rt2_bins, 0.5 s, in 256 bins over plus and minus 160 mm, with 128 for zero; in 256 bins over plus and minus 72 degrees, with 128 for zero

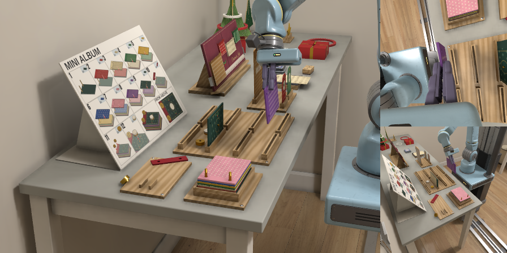R 349 128 187, -10 54 -83, 99 1 -11, 3. Camera 22 1585 683, 32 -87 -38, -94 -34 -2

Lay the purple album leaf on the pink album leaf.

0 144 169 127 129 163 129 255
